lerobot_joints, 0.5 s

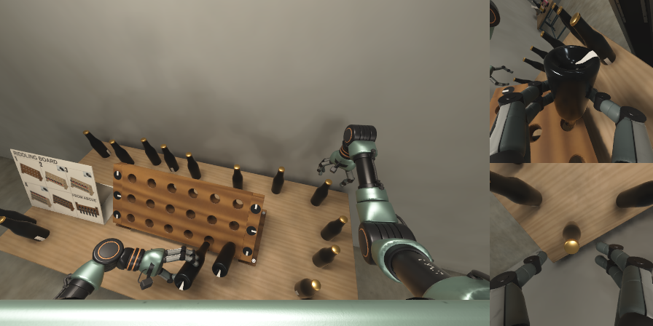R joints 29 17 76 15 -105 -50, 558 -363 224, 0 0 -100, 70 71 0, 73, tips 0 -46 145, 12 45 147, -12 45 146. L joints -33 35 109 94 -75 -68, 230 175 190, -6 -88 -48, -53 44 -73, 47, tips 0 32 144, 12 -32 146, -12 -32 146. Torso joints 867. Base. Head 0 52. Camera 129 0 862, 62 0 -78, 0 -100 0
{"right_j1.pos": 29.2, "right_j2.pos": 17.0, "right_j3.pos": 75.6, "right_j4.pos": 15.2, "right_j5.pos": -105.5, "right_j6.pos": -49.6, "right_grip.pos": 58, "right_thumb_x.pos": 0.0, "right_thumb_y.pos": -45.9, "right_thumb_z.pos": 145.0, "right_index_x.pos": 11.5, "right_index_y.pos": 44.6, "right_index_z.pos": 146.8, "right_middle_x.pos": -11.5, "right_middle_y.pos": 44.6, "right_middle_z.pos": 146.3, "left_j1.pos": -33.3, "left_j2.pos": 35.3, "left_j3.pos": 109.0, "left_j4.pos": 94.5, "left_j5.pos": -75.4, "left_j6.pos": -68.5, "left_grip.pos": 37, "left_thumb_x.pos": 0.0, "left_thumb_y.pos": 32.1, "left_thumb_z.pos": 144.4, "left_index_x.pos": 11.5, "left_index_y.pos": -31.7, "left_index_z.pos": 146.4, "left_middle_x.pos": -11.5, "left_middle_y.pos": -32.0, "left_middle_z.pos": 146.4, "t1.pos": 866.8, "forward.pos": 0.0, "left.pos": 0.0, "turn_left.pos": 0.0, "pan.pos": 0.0, "tilt.pos": 51.5}

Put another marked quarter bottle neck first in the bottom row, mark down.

{"right_j1.pos": 28.1, "right_j2.pos": 16.1, "right_j3.pos": 70.4, "right_j4.pos": 14.1, "right_j5.pos": -99.3, "right_j6.pos": -50.7, "right_grip.pos": 59, "right_thumb_x.pos": 0.0, "right_thumb_y.pos": -45.6, "right_thumb_z.pos": 144.9, "right_index_x.pos": 11.5, "right_index_y.pos": 44.6, "right_index_z.pos": 146.7, "right_middle_x.pos": -11.5, "right_middle_y.pos": 44.4, "right_middle_z.pos": 146.2, "left_j1.pos": -28.9, "left_j2.pos": 31.6, "left_j3.pos": 104.8, "left_j4.pos": 92.3, "left_j5.pos": -78.8, "left_j6.pos": -71.1, "left_grip.pos": 25, "left_thumb_x.pos": 0.0, "left_thumb_y.pos": -0.8, "left_thumb_z.pos": 131.8, "left_index_x.pos": 11.5, "left_index_y.pos": -4.9, "left_index_z.pos": 138.4, "left_middle_x.pos": -11.5, "left_middle_y.pos": -5.9, "left_middle_z.pos": 138.5, "t1.pos": 866.9, "forward.pos": -0.1, "left.pos": 0.0, "turn_left.pos": 0.0, "pan.pos": -0.1, "tilt.pos": 51.6}
